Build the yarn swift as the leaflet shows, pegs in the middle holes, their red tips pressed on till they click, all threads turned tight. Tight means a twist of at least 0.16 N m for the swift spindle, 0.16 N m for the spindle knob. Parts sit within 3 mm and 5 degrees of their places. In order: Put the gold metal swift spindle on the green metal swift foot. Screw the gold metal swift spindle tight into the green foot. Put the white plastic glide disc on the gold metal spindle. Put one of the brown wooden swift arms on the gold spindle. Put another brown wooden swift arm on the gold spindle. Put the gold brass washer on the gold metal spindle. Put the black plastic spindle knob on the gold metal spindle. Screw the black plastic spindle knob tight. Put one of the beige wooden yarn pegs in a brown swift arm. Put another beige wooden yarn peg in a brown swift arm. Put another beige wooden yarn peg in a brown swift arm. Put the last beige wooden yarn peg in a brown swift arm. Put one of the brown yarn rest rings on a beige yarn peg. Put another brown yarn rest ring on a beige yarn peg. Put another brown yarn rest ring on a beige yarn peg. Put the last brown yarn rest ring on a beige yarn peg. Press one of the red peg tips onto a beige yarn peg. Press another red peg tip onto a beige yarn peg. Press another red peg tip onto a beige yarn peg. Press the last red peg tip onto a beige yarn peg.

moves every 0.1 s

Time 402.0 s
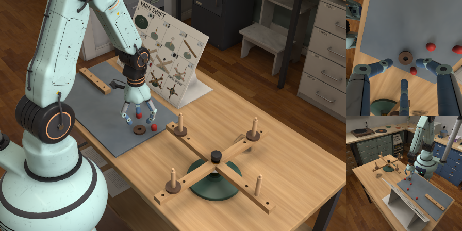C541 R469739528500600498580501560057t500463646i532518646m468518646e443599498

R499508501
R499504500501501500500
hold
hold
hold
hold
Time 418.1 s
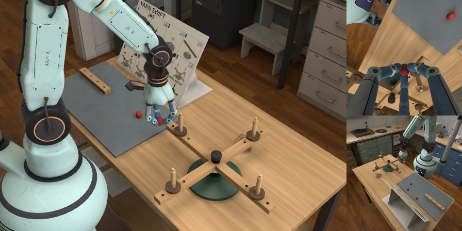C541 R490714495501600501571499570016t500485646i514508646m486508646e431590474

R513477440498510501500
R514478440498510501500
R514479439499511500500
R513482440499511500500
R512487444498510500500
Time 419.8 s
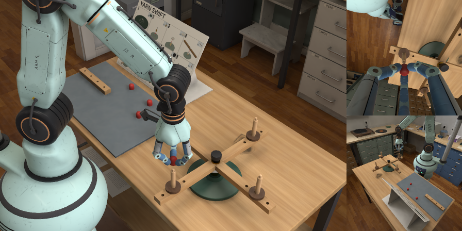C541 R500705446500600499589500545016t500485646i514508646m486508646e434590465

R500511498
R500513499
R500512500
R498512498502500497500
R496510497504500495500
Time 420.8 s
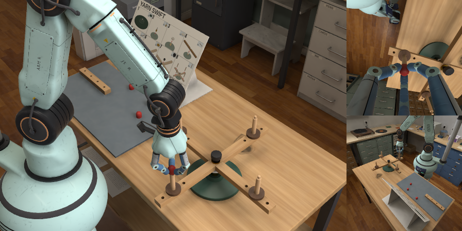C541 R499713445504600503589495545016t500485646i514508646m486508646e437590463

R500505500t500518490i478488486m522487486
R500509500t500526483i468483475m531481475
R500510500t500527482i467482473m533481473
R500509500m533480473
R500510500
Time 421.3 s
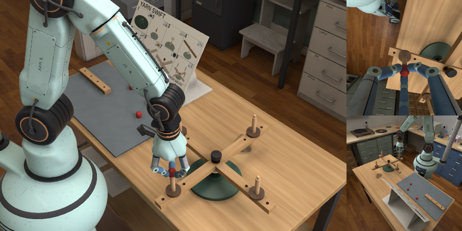C541 R499716445505600503589495545014t500486645i513508645m485508645e439591463

R500510500
R501508501
R500506501
hold
hold
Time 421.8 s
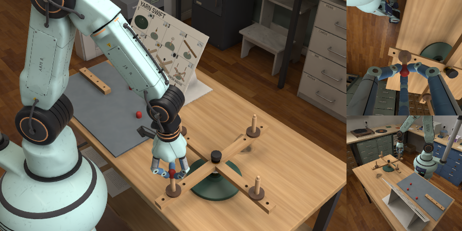C541 R499717445505600503589494545014t500486645i513508645m485508645e440591462

R500502501t500520488i474485481m527485481
R501497501t500507497i490494495m510494495
R502494502499500502500t500499500i501500500m499500500
R503493502498500503500t500497500i502502500m498501500
R503494502498500503500t500496500i504502500m496502500
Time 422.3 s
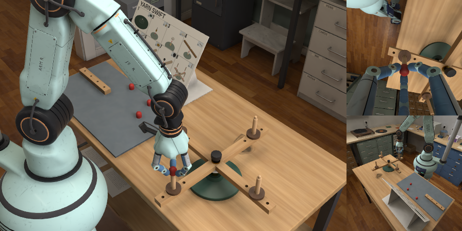C541 R500714446502600501589498545020t500482645i515509646m483509646e439591463

Rt500493500i506503500m495503500
R500499500499500501500t500493501i506503501m495503501
R500499500t500496501m497502501
Rt500498501
Rm500501500
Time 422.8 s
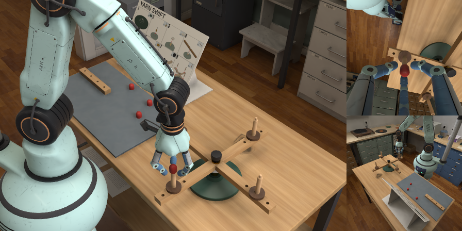C541 R500714446501600500589500545033t500475646i521512646m478512647e440591463

hold
hold
hold
hold
R500493500
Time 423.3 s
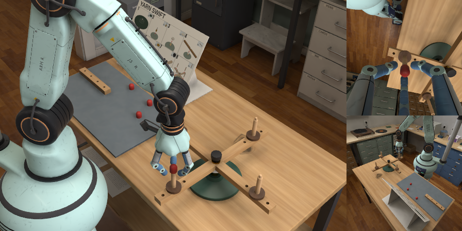C541 R500714446501600500589500545033t500475647i521513646m478513646e440591463

R500484501
R498477507
R495476516
R490485532
R485497548
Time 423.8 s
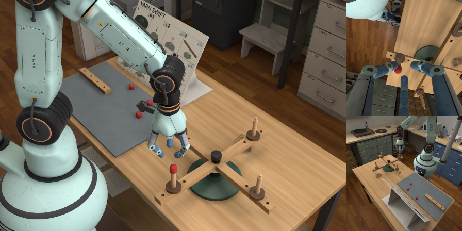C541 R497704456501600499589500545033t500475647i521513646m478513646e429589467

R482508558
R481514561
R480518562
R480519562
R480519563
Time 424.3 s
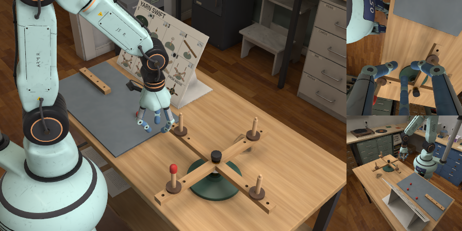C541 R486712490501600499589500545033t500475647i521513646m478513646e426589471

R480519562501500501500
R480519563
R480519563
R480520563
R480521562
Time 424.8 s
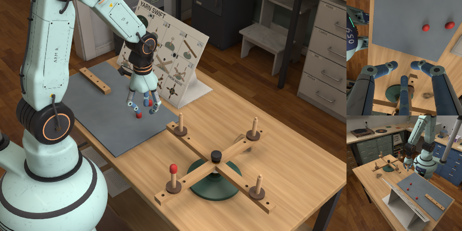C541 R475722524500600498589500545033t500475647i521513646m478513646e434592484

R481524560
R482527556
R487529544
R491529531
R495523516
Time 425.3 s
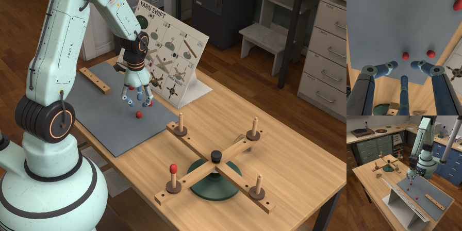C541 R468736547500600499589501545033t500475647i521513646m478513646e441602504

R497514506501500500500
R499507502
R500504500
hold
hold
hold
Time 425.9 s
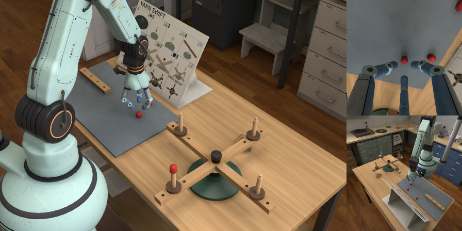C541 R467739548500600499589500545033t500475647i521513646m478513646e443604508

hold
hold
R500506500
R499513500
R499520500
R500524500
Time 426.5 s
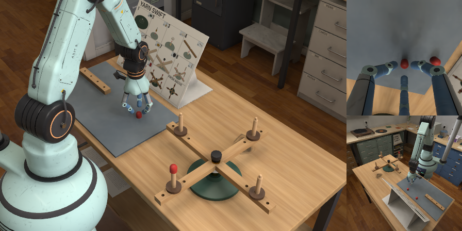C541 R467746548500600499589500545033t500475647i521513646m478513646e445607511

R500520500
R500512500
R500505500
hold
hold
Rt500512500i490494500m510494500
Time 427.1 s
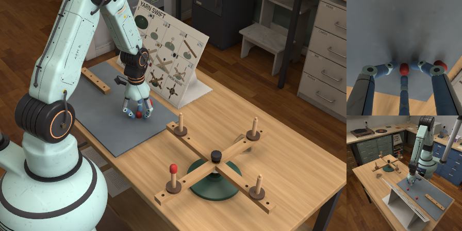C541 R467751548500600499589500545033t500475647i521513646m478513646e447611515

hold
Rt500502499i497498499m503498499
Rt500507496i491494495m510494495
Rt500513493i484490490m517491490
Rt500517492i480489488m520489488
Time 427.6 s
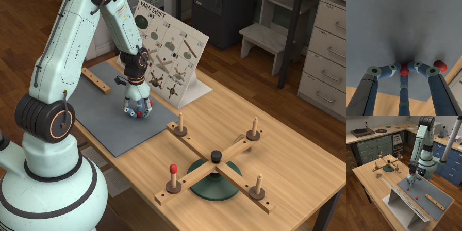C541 R467751548500600499589500545016t500484646i515508646m486508646e447611515

R500501500i480489488
R500502500t500514493
hold
hold
hold
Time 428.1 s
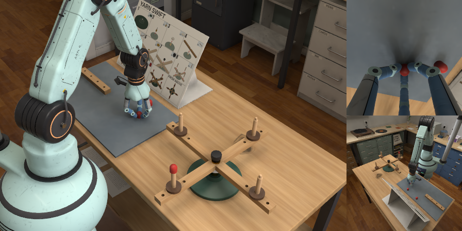C541 R467751548500600499589500545016t500485646i514508646m486508646e447611515

R500493500
R501483499500499500500
R506470493500496500500
R514459485500492500500
R523454475500486500500
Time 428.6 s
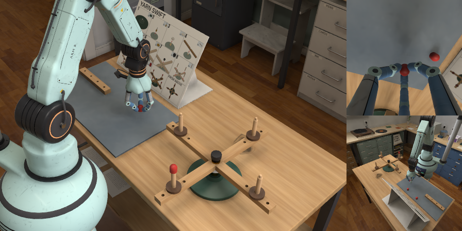C541 R470739545500600500586500551016t500485646i514508646m486508646e444603506

R530454467500480500500
R534456463499476500500
R536459461499475500500
R537460461499475500500
R537461461499474500500
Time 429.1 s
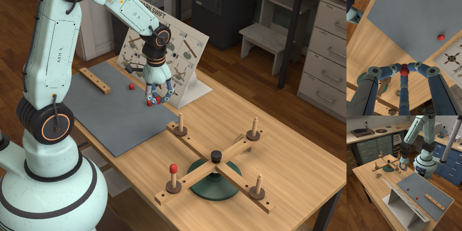C541 R488715525500600501557499582016t500485646i514508646m486508646e438593485

R535465462499474500500
R533471464499475500500
R529484469499476500500
R523496476499478499500
R514505486499484499500
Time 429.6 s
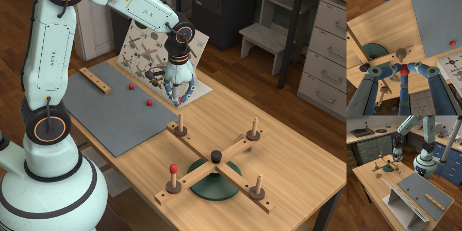C541 R505703507500600501514499599016t500485646i514508646m486508646e438592478

R506509495499491500500
R501507499499496500500
R500503500
R500501500
hold
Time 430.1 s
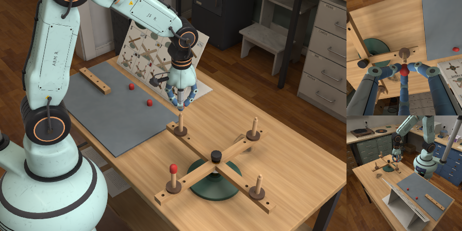C541 R506705506500600500506500600016t500485646i514508646m486508646e441593478

hold
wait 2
R500506499
R500511499i480490488
R500512500
R499512500499500499500
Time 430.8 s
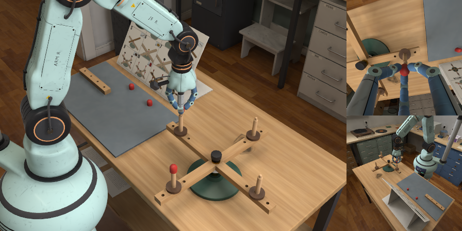C541 R506708506500600500506500600016t500485646i514508646m486508646e443594479

R497512502497500498500
R497510504496500496500
R498506504
R499503501499500499500
hold
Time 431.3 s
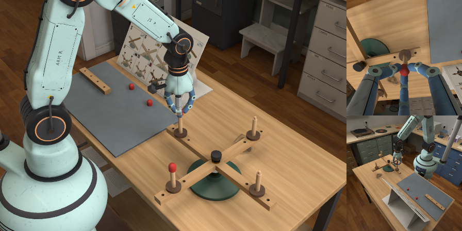C541 R505713507504600495506504600016t500485645i514509646m486508646e443594481

R500501500
hold
hold
hold
R502495497502500502500
R504490496504500504500
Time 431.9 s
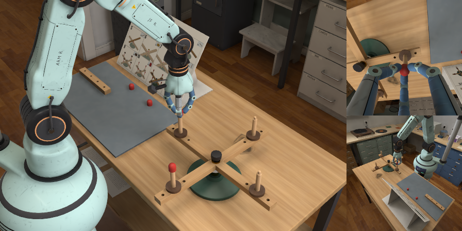C541 R506712506503600496506503600016t500485646i514509646m486508646e443594481

R503490497504500503500
R501492499
R500495500
R500498500
Rm520490488
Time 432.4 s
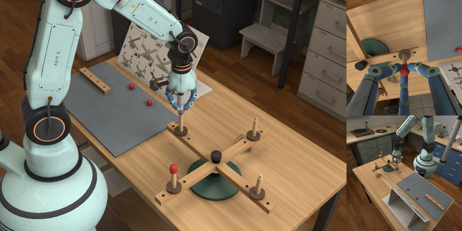C541 R506709506501600500506500600016t500485645i514509646m486508646e442593479

hold
R500499500
R500497500
R500495500
R500495500
R500496500
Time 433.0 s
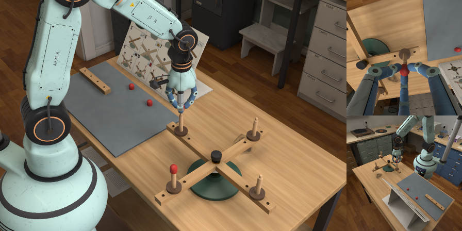C541 R506707506501600500506500600016t500485645i514509646m486508646e441593479

R500498500
R500499500
hold
hold
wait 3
R500504500
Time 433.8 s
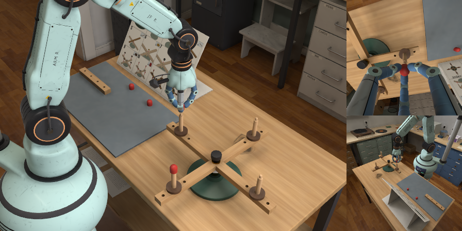C541 R506707506501600500506500600016t500485645i514509646m486508646e441593479

R501509501
R501511501
R500510500499500500500
R498510502497500498500
R496509504496500496500
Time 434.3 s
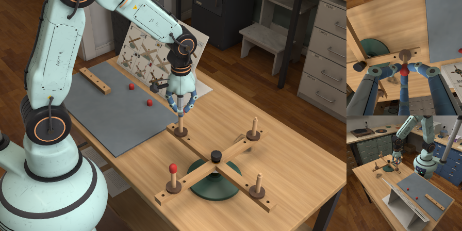C541 R506712506502600497506503600016t500485645i514509646m486508646e444594480

R497506504497499497500
hold
R500501500
hold
R500501500
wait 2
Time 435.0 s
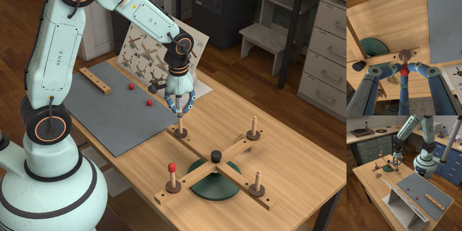C541 R505713507504600495505505600016t500485645i514509646m486508646e444594481

hold
R502495497502501502500
R504490495504501504500
R503490497504500503500
R501492499
